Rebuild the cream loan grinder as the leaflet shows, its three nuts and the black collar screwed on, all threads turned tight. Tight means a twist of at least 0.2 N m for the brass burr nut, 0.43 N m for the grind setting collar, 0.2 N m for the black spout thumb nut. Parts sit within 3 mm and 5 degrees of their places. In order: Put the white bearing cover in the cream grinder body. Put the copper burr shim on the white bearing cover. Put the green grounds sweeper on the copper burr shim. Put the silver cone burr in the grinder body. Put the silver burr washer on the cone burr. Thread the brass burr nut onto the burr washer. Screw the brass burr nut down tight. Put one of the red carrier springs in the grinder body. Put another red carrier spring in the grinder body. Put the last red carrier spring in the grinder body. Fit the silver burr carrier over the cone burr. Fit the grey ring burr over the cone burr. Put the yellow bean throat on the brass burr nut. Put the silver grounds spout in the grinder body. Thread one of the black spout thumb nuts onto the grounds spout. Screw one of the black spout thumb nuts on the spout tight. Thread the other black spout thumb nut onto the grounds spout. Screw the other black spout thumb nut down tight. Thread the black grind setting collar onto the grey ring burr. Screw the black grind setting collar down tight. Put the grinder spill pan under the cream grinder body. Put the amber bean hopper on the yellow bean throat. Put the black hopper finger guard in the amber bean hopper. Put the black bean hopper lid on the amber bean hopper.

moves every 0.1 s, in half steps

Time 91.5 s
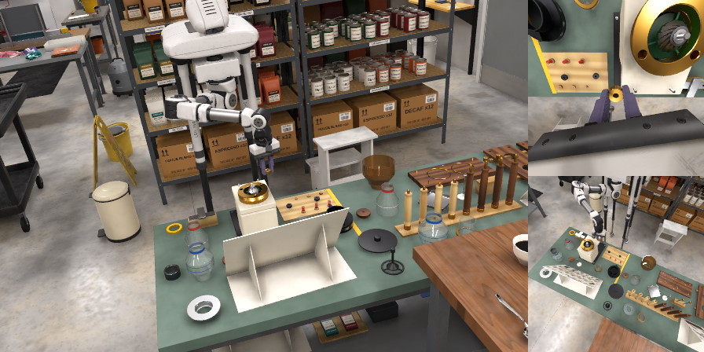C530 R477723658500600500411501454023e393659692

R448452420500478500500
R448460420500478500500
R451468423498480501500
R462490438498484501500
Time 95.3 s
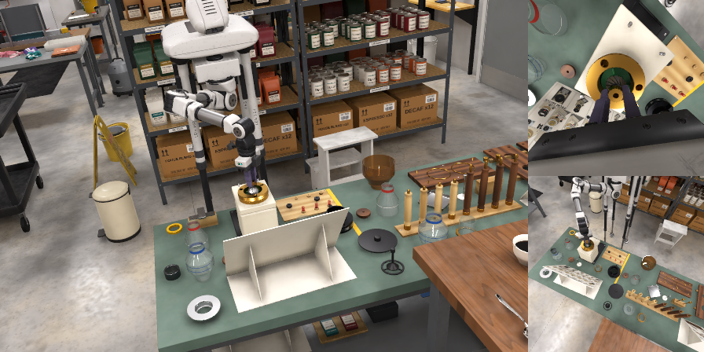C530 R463721635500600500557500582023e394653694

R499502502501620502500
R499502502501622502500e502500499
R499502502501622504500e502502499
R499502502501620504500
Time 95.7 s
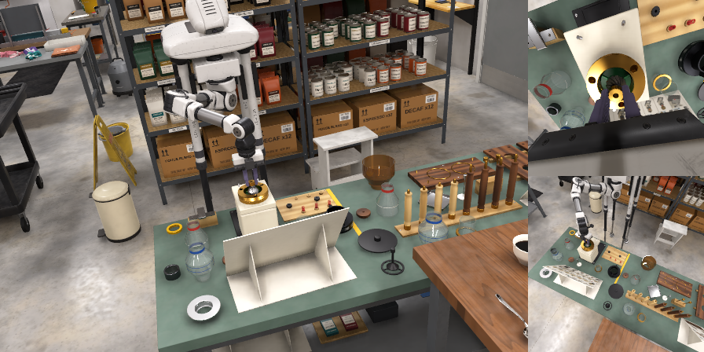C530 R462721635501600500600499508023e394653694

R499502502501620504500e501504498
R499502502501620504500
R499502502501622502500e500500500
R501502502501622502500e501506498
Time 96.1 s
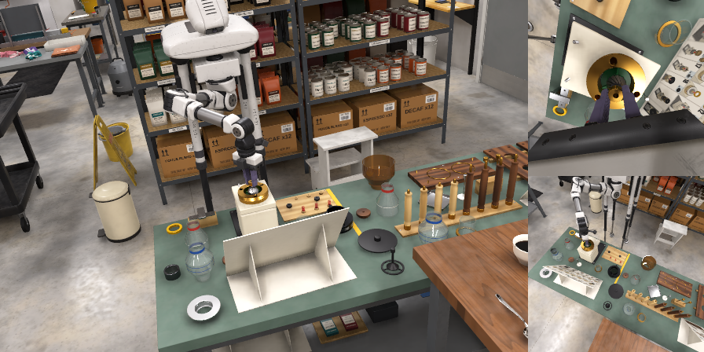C530 R462721635501600499569499428023e394653694

R501502502501620504500
R501502502501620504500
R501502502503620503500
R501502502502614501511
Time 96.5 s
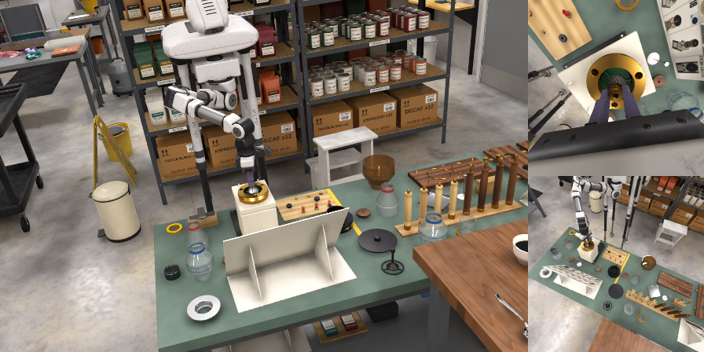C530 R462721635500600500490500401023e395650695

R501502502501572502500
R500502500501528502500
hold
R500500500502492499500
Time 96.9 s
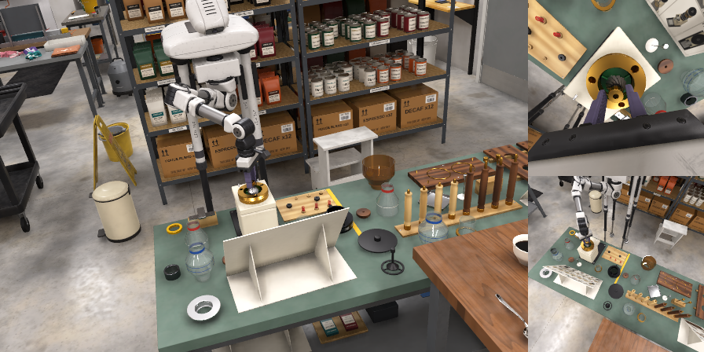C530 R462722635500600500468500405034e396647695

R500498500502450499500
R500498500499406498500
R500500500499382498500
R500500500499378498500
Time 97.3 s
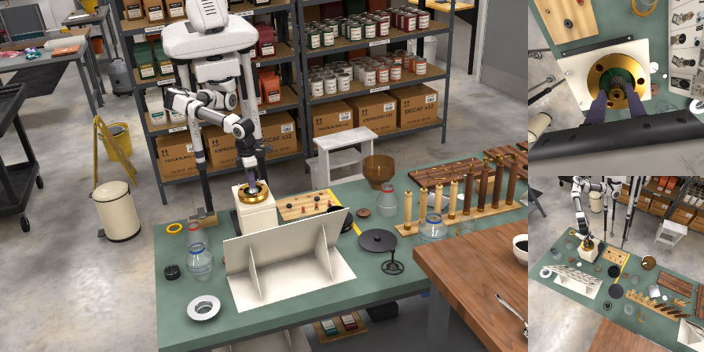C530 R462721635500600500534500406034e395651694

R502500499501378498500
R500500500502380499500
R500500500500380500500
R500500500499378498500
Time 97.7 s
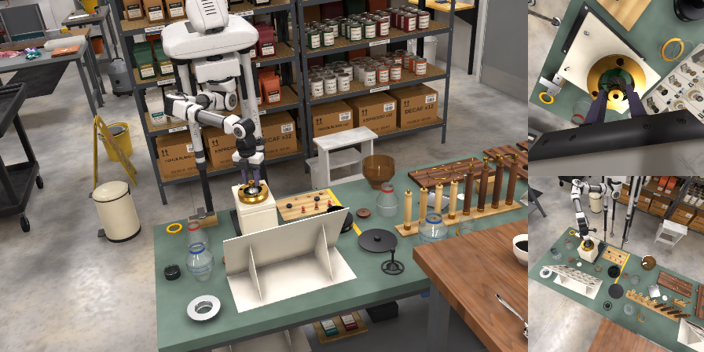C530 R462721635500600500594500467034e393656693

R500500500499378498500
R500500500499378498500
R500500500501378498500
R500500500501380498500
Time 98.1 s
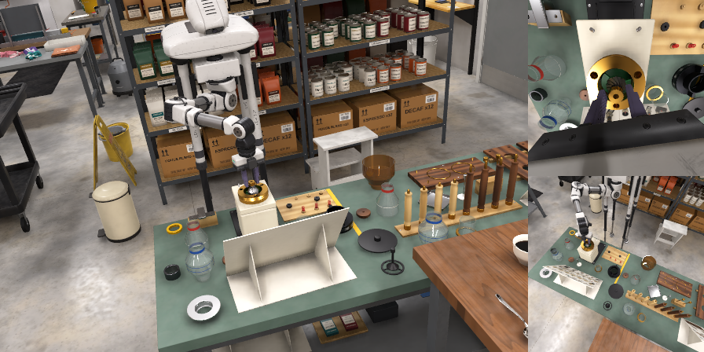C530 R462721635500600500585500552034e392661692

R500500500501380498500
R500500500499378498500
R499500498499378498500
R500500500499378498500
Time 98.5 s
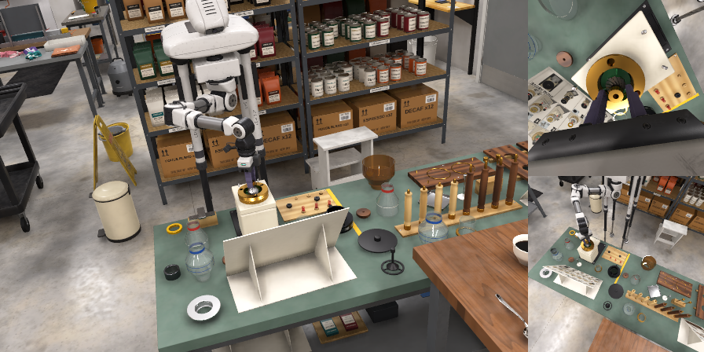C530 R462721635500600500514500599034e391665692

R500500500500380500500
R500502500500380500500
R502500499501378498500
R500500500501378498500
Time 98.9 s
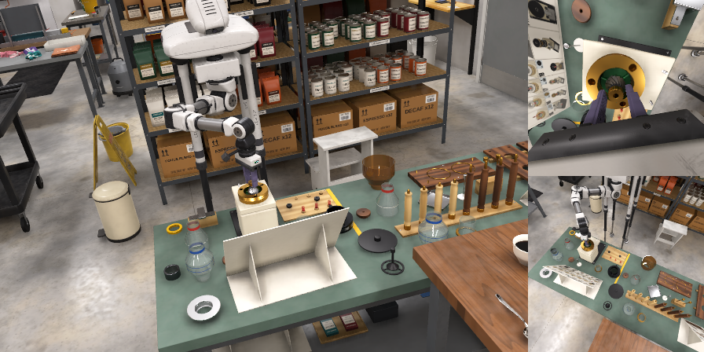C530 R462721635500600500432500573034e391668691

R500500500499378498500
R500500500500378500500
R500500500500378500500
R500500500502380499500
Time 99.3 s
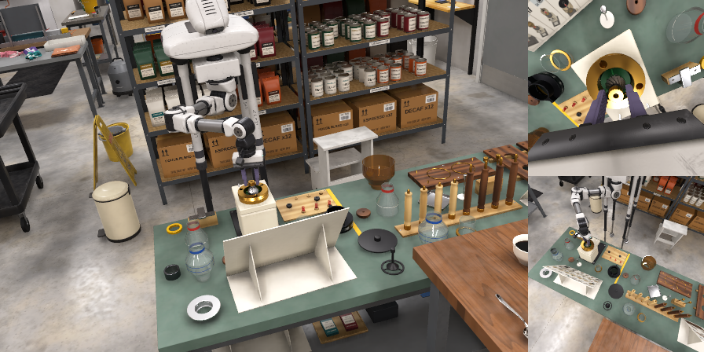C530 R462721635500600500400500494034e391670691

R500502500501380498500
R502502499501386498466
R500502500500428500500
R500500500500472500500
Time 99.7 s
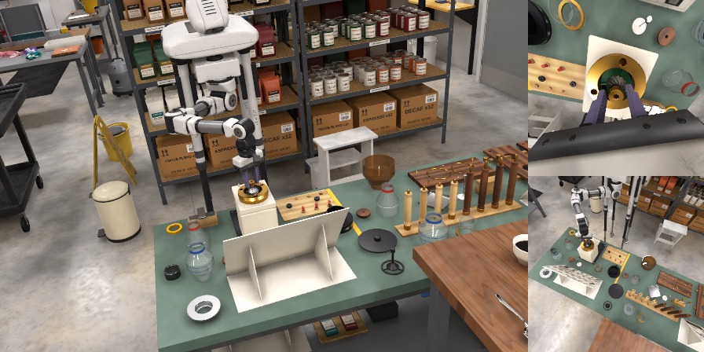C530 R462722635500600500424500435034e391672690

hold
hold
hold
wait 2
R500500500500550500500
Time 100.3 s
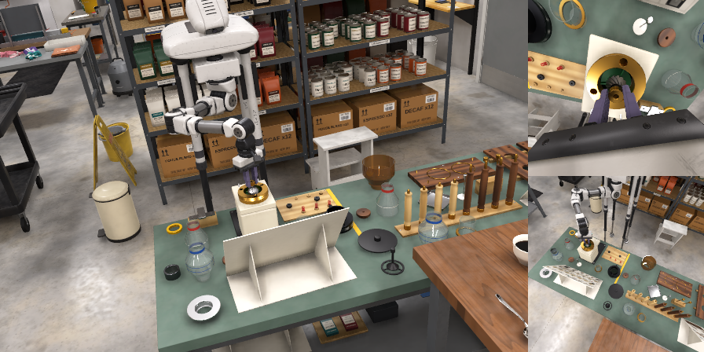C530 R462722635500600500425500434024e391672690

R500500500499598502500
R500502500499620502500
R500502500499620502500e500498500
R500502500501620502500
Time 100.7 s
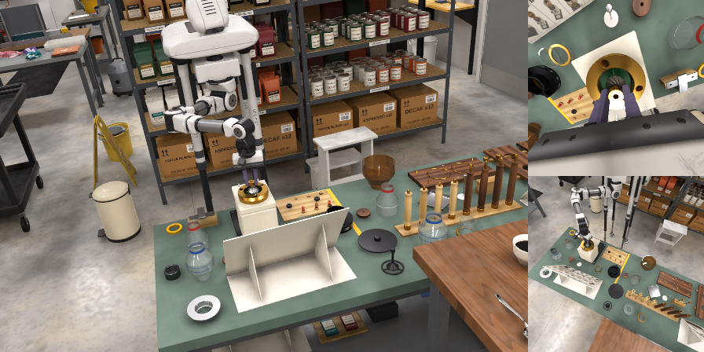C530 R462722635500600500400500507024e391671691

R500502500501622502500
R500502500499622502500
R500502500499622502500
R500502500501620502500
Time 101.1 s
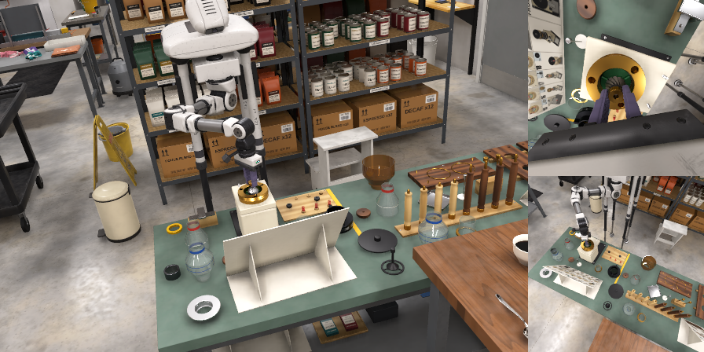C530 R462722635500600500442500581024e391669691

R501502502501620502500
R500502500501622502500
R500502500501622502500
R500502500501622502500
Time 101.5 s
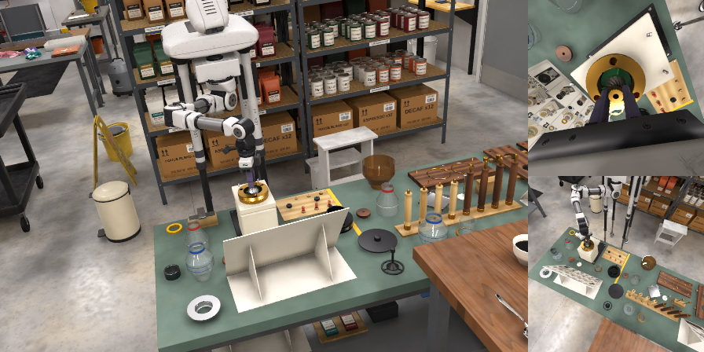C530 R462722635501600500526500597023e391666691

R500502500501620502500
R499502502501620504500
R499502502501622504500
R499502502501622504500
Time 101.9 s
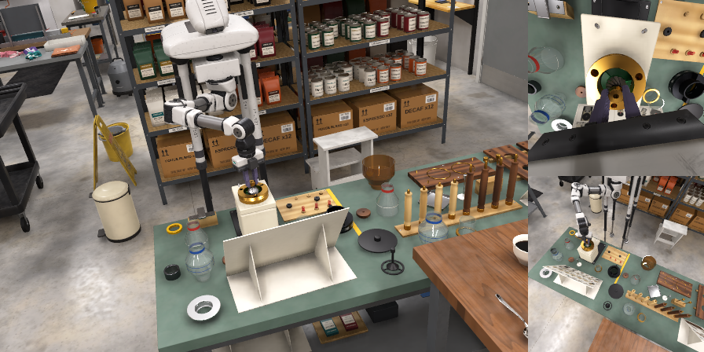C530 R462722635500600500591500541023e392662692

R499502502501622502500
R501502502501620502500
R499502502501620504500
R501502502501622504500
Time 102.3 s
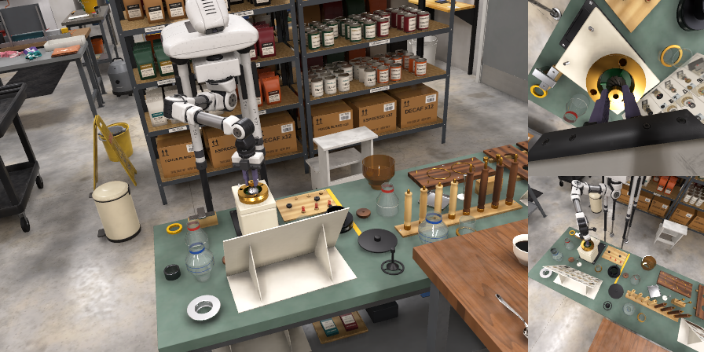C530 R462722635501600499590499456023e392658693

R499502502501622504500
R499502502501620504500
R499502502503620503500
R501502502502622501500
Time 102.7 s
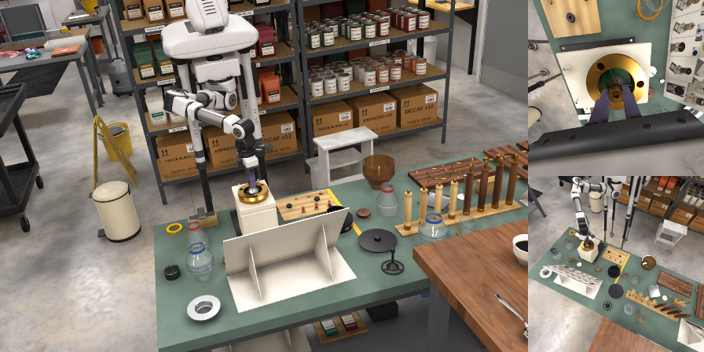C530 R462722635501600499523499403023e394652694

R501502502501614502511
R501502502502572501500
R501502502502528501500
hold
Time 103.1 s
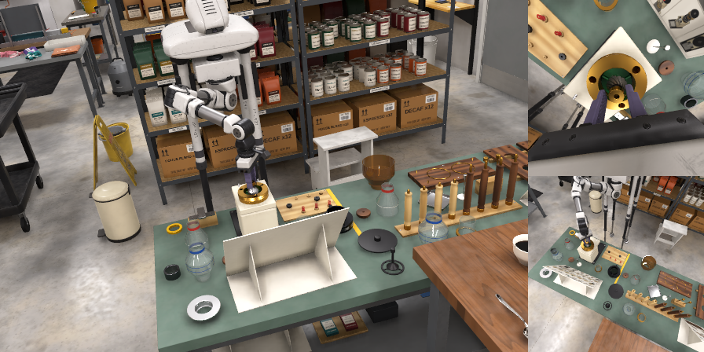C530 R462722635500600500469500405034e396649695

R499498498500492500500
R499496498500450500500
R500496500500406500500
R500498500499382498500
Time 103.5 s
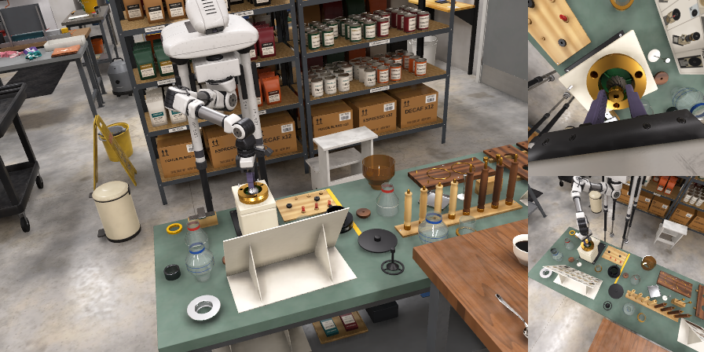C530 R462722635500600500503500400034e395651694

R500500500501378498500e488534493
R500500500502378499500
R500500500499380498500
R500500500499380498500
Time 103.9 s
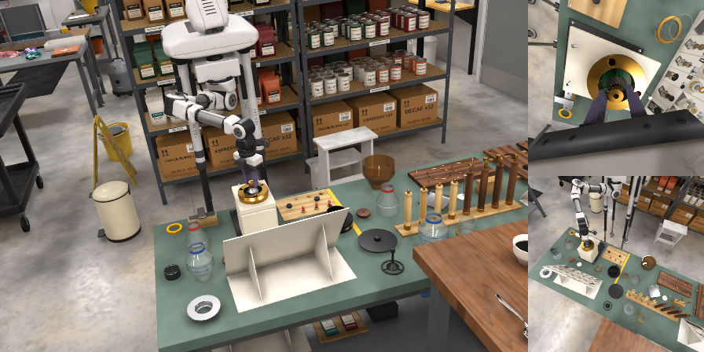C530 R463721635500600500579500439034e393657693

R498500501499378498500
R500500500499378498500
R500502500501378498500
R502500499502378499500
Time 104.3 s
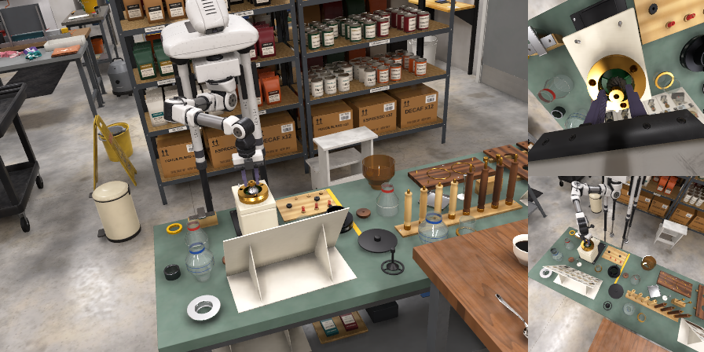C530 R462722635500600500597500523034e392661692

R502500499499378498500
R500500500499380498500
R498502501499380498500
R500500500499378498500
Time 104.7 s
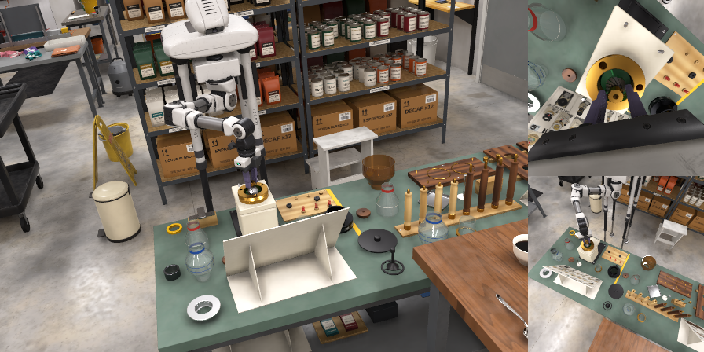C530 R462722635500600500544500590034e391665692

R500500500502378499500
R500500500502378499500
R502500499499380498500
R500500500499380498500
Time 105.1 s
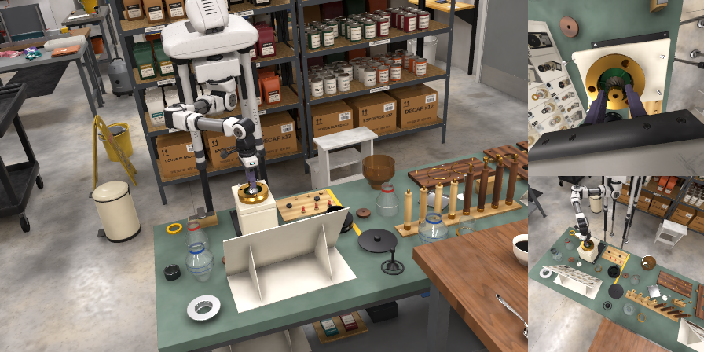C530 R462722635500600500458500591034e391668691

R500500500502378499500
R500500500502378499500
R500500500499378498500
R500500500499380498500
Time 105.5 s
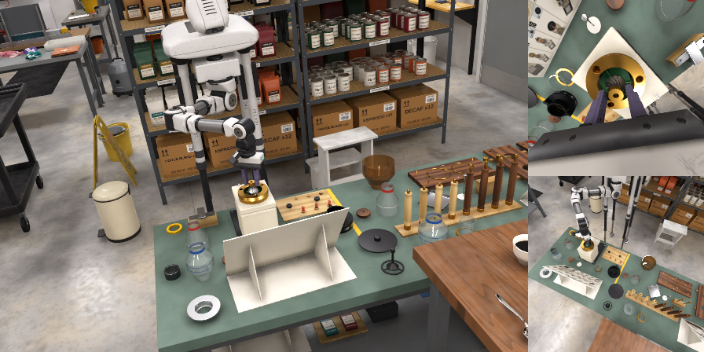C530 R462722635500600500403500525034e391670691

R500500500501380498500
R502502499502378499500
R500502500500386500466
R500502500500428500500
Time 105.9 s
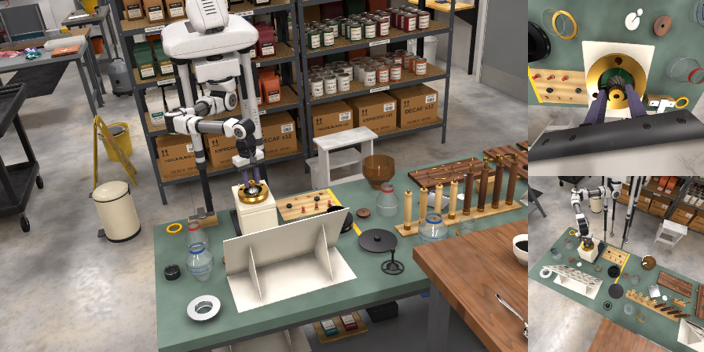C530 R463722635500600500418500443034e391672690

R500500500500472500500
R500500500
hold
hold
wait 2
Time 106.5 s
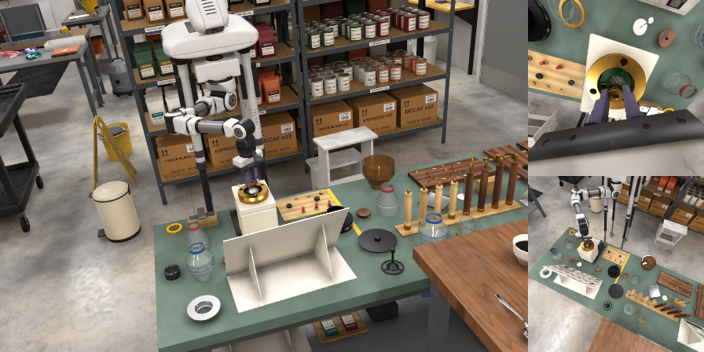C530 R462722635500600500426500433024e391672690

R500500500500550500500
R500500500500598500500
R500500500501620502500
R500500500499622502500e502496499
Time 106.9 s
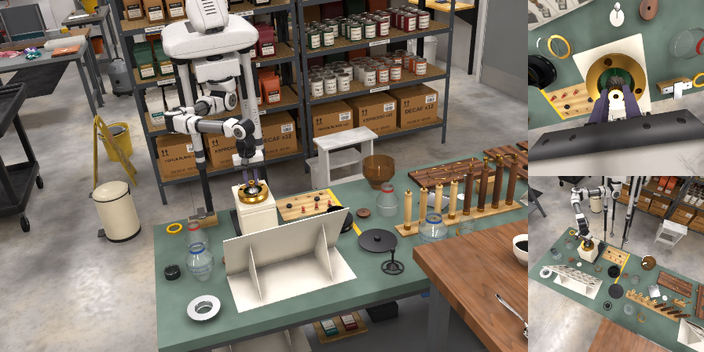C530 R462722635500600501400500494024e391671691

R500500500499622502500
R500500500499620502500
R500500500501620502500
R500500500499622502500
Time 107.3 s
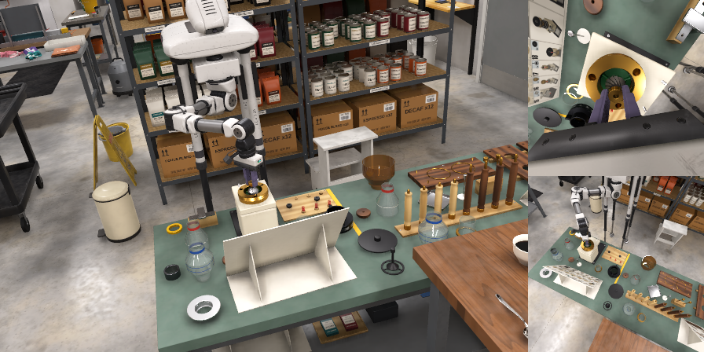C530 R462722635501600500432500573023e391670691

R500500500499622502500
R500500500501622502500
R500500500501622502500
R500500500501622504500
